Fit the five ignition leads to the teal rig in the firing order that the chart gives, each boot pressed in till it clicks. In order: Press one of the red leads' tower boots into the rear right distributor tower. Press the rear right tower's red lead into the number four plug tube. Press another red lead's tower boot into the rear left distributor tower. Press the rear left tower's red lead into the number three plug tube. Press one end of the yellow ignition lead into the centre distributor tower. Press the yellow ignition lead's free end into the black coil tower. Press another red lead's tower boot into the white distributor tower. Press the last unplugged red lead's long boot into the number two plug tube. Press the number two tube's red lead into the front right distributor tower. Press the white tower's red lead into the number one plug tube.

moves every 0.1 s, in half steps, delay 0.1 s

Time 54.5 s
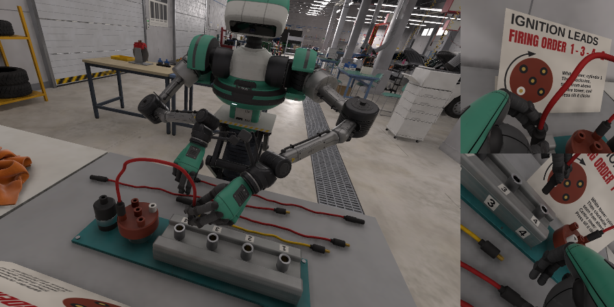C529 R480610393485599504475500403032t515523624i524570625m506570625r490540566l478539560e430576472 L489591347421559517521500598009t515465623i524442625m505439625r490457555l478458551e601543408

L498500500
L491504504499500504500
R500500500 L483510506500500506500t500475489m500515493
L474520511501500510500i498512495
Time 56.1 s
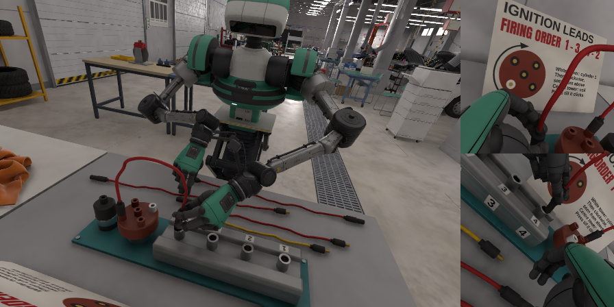C529 R480610393485599504475500403032t515523624i524570625m506570625r490540566l478539560e430576472 L481597350417553516520502598010t514465623i523442624m506438625r490457555l478458551e596553409

L511506495
L509508496500500500500t501474489i498511496m499515493
Lt501471487i498513495m499517492
L498502500t500476490i499510496m499515493
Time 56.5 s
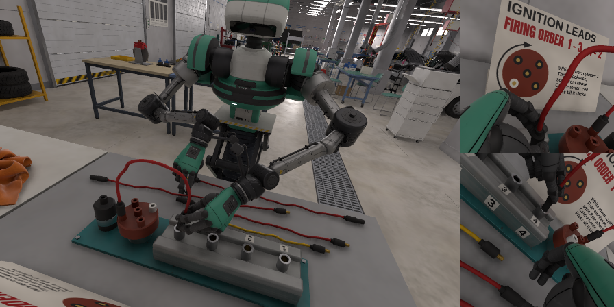C529 R480610393485599504475500403032t515523624i524570625m506570625r490540566l478539560e430576472 L483599350417553516520502598009t514465623i523442624m506438625r490457555l478458551e597552409

L495502503496500493500t500477490
L493504504494500485500
L490504502493500481500t500477491i498509497
L490504502493500481500
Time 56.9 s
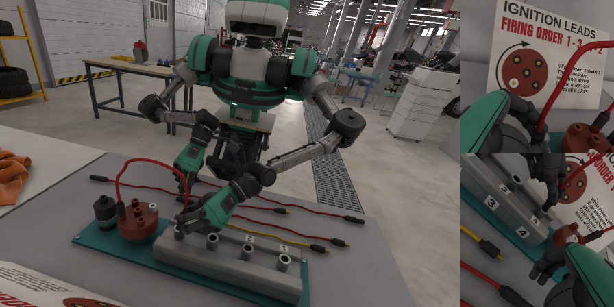C529 R480610393485599504475500403032t515523624i524570625m506570625r490540566l478539560e430576472 L482599350420559515521503598009t514465623i524443624m506438625r490457555l478458551e596553410

L491506504493500481500t501473489i497511496m500516492
L491508504494500483500t501470486i497513494m500518491
L494510501t502468484i497515493m499519490
L498512500499500496500i497514494m498518491
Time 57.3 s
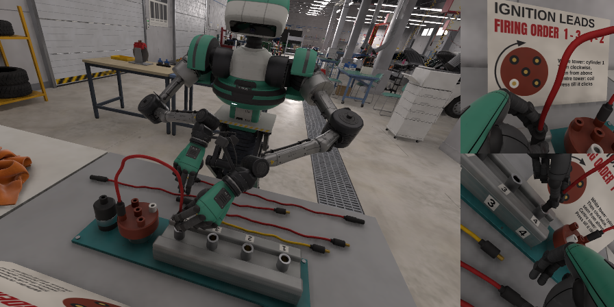C529 R480610393485599504475500403032t515523624i524570625m506570625r490540566l478539560e430576472 L481600351428568512521506598009t515465623i523443624m508439625r490457555l478458551e594553409

L500514500t502468485
L498512500
L498512500
L498512500
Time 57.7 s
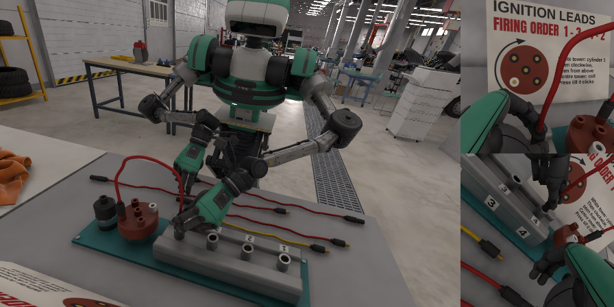C529 R480610393485599504475500403032t515523624i524570625m506570625r490540566l478539560e430576472 L481601351428569512521506598009t515465623i523443624m508439625r490457555l478458551e593554409

Lt501470486i498513495
hold
hold
L500516500500504498500t501471487i498512495m498517492
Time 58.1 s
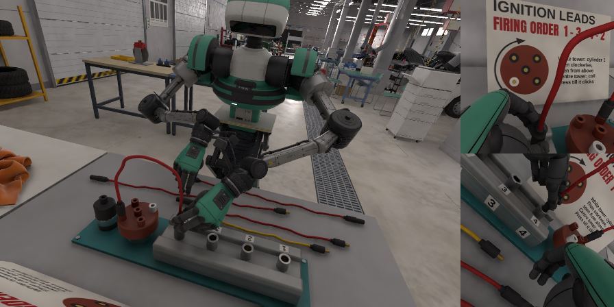C529 R480610393485599504475500403032t515523624i524570625m506570625r490540566l478539560e430576472 L481602351428569512521506598009t515465623i523443625m508439624r490457555l478458551e593554409

L500520500500508498500
L498524500502510500500t500472487
L498528500502508500500i497511495m497516492
L500530502501494498500
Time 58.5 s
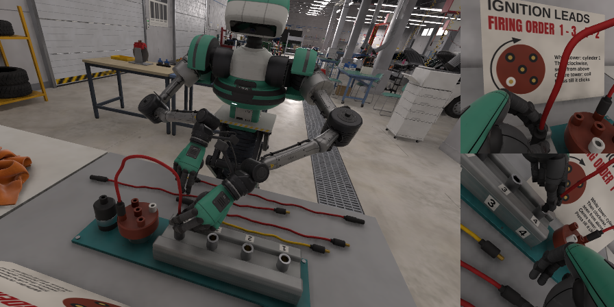C529 R480610393485599503475500403032t515523624i524570625m506570625r490540566l478539560e430576472 L481602351429568515526507596009t516465623i524443625m508439624r490457555l478458551e593552408

L501532504501480498500t500471487i497512495m498517492
L503528503502472500500t501468484i498515494m499519491
L503524503502476500500t501465482i497517493m498521490
L500522502502498500500i497516493
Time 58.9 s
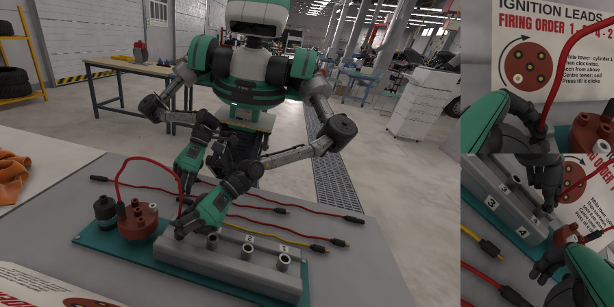C529 R480610393485599504475500403032t515523624i524570625m506570625r490540566l478539560e430576472 L481605351427569506514506599009t516465623i524442624m508438624r490457555l478458551e593559411

L500520498501518498500t500466482m496520490
L501518496501518498500t500467483i497515493
Lt499468484i496513494
Lt499469485i496512495m494518491
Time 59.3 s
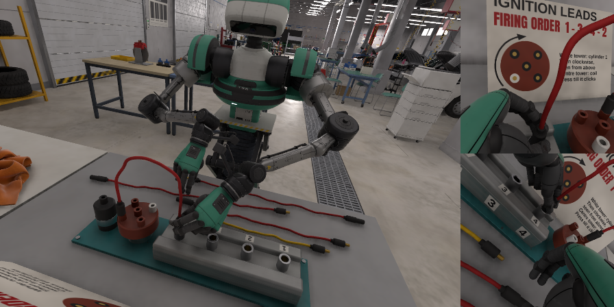C529 R480610393485599503475500403032t515523624i524570625m506570625r490540566l478539560e430576472 L481605351428569511521506597008t517465623i525443624m511439624r490457555l478458551e592557410

hold
L502516500t499476490i498510497m497514494
L502508500t500492497i500503499m501506498e500494498
L504500499t501501500i501500500m503500500
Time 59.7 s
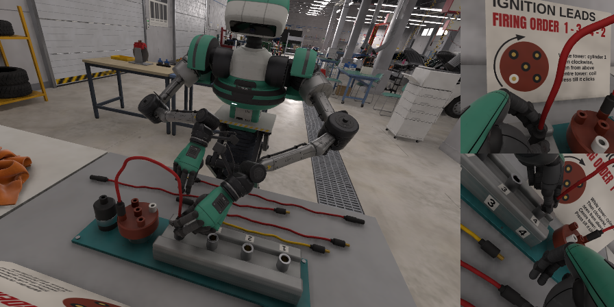C529 R480610393485599503475500403032t515523624i524570625m506570625r490540566l478539560e430576472 L481605351428569511521507597009t516465623i523442625m508438624r490457555l478458551e592557410

L506492499t500501500i500499499m502499500
L512486499t500501500i500499500m501498500
L522472498t500501500i500498500m501498500
L530458496t500505500i500496500m501495500r500501502l500501501
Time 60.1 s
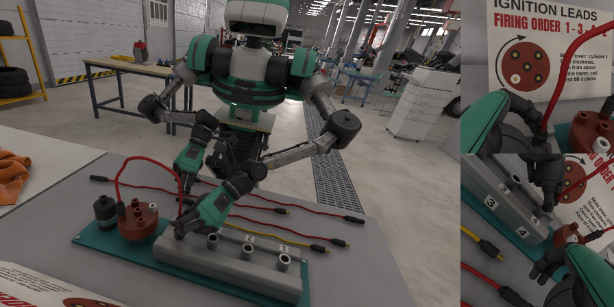C529 R479611392485599504475500403032t515523624i524570625m506570625r490540566l478539560e430576472 L482603351429569512521506598016t517468624i524438625m510436624r490457555l478458551e594555409

L530442496t499509500i499493499m499494500r500503503
L522432498t498508500m497496500r500500505l501502505
L514422498i500495501m497498501r500501504l501501503e523456494
L510422499t499501501m497499501r500500506l501502504e519454493
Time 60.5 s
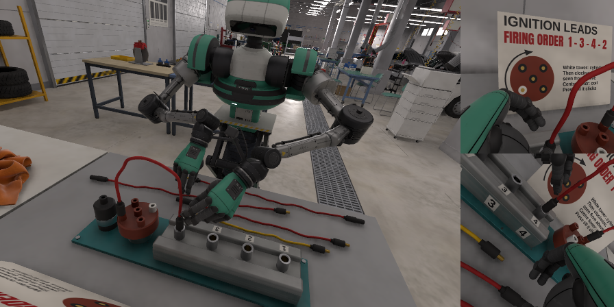C529 R480610393485599504475500403032t515523624i524570625m506570625r490540566l478539560e430576472 L488591350429569511521506598030t516476624i524431625m509430624r490459560l478460554e600549409

L506436500l501502503
L504458501r500500504
L502478500l500500502
hold
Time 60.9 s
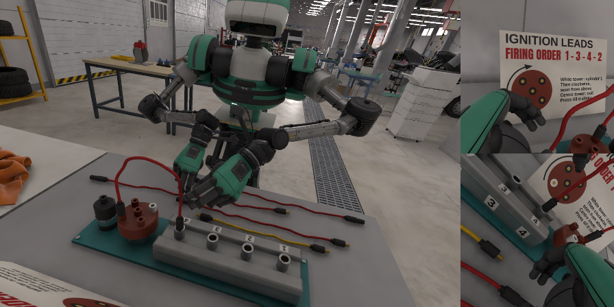C529 R480610393485599504475500403032t515523624i524570625m506570625r490540566l478539560e430576472 L489580349429569511521506598032t515477625i524430626m506429625r490460565l479462558e603542408

hold
Ll500499501
hold
hold
L500502502
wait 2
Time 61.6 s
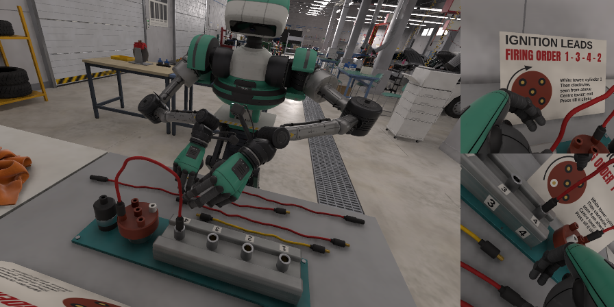C529 R480610393485599504475500403032t515523624i524570625m506570625r490540566l478539560e430576472 L489579349429569511521506598032t515477625i524430626m506429625r490460566l479461559e603542408

hold
L511502501500500498500
L526504504499500494500
L551510507499500488500
L573514510497500482500
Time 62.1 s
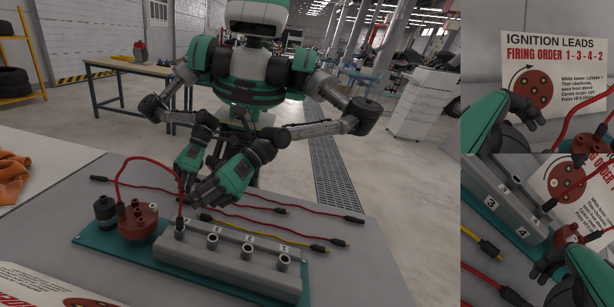C529 R479610393485599504475500403032t515523624i524570625m506570625r490540566l478539560e430576472 L491580350430571511521506598032t515477625i524430626m506429625r490460566l479461559e605542409

L592518512496500476500
L602520513497502474500e561474530
L609522513497502472500e563474536
L609522514497502472500e559476538
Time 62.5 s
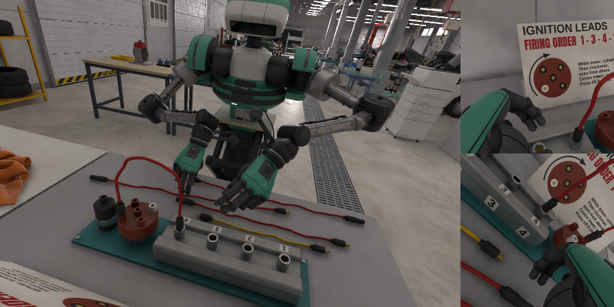C529 R480610393485599504475500403032t515523624i524570625m506570625r490540566l478539560e430576472 L509584352442581509522505597032t515477625i524430626m506429625r490460566l479461560e616538414

L609524515496502470500
L609524515495500470500
L609524515495500470500
L609524515497502472500
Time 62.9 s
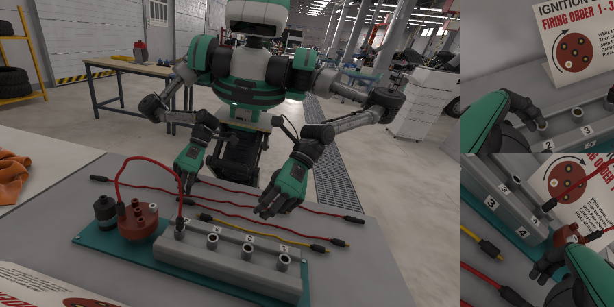C529 R480610393485599504475500403032t515523624i524570625m506570625r490540566l478539560e430576472 L532589355459591506523504597032t515477625i524430626m506429625r490460566l479461560e628535423

L609524515497502472500
L609526515496502470500
L609526513495502470500
L609524513495500472500
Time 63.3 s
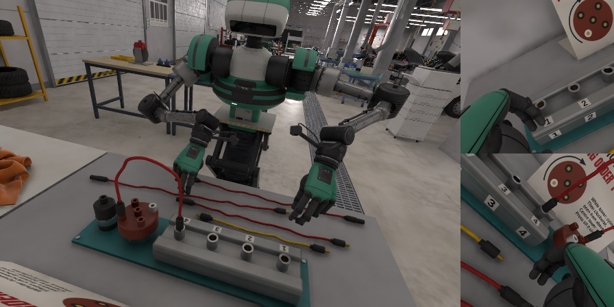C529 R480610393485599504475500403032t515523624i524570625m506570625r490540566l478539560e430576472 L556595357478598503525503597032t515477625i524430626m506429625r490460566l479461560e638532433

L609524513495500472500
L607526516497502472500
L603528515497502472500
L596530513495500474500
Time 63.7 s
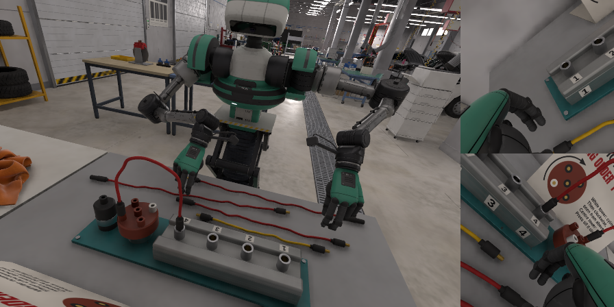C529 R480610393485599504475500403032t515523624i524570625m506570625r490540566l478539560e430576472 L579600360498600499526501597032t515477625i524430626m506429625r490460566l479461560e644531443

L577534511496500478500
L556538508498502484500
L532534504
L515526500499500496500
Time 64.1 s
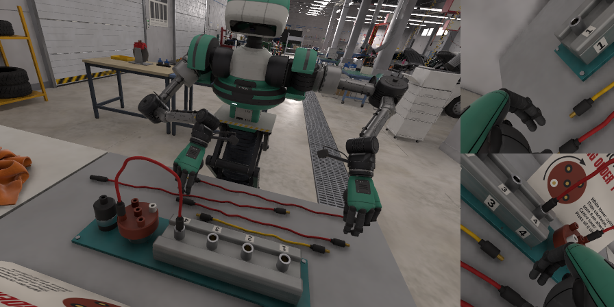C529 R480610393485599504475500403032t515523624i524570625m506570625r490540566l478539560e430576472 L596607362513599496527500596032t515477625i524430626m506429625r490460566l479461560e647529449

L504512499
L500504500
hold
hold
R502508500 L495508503
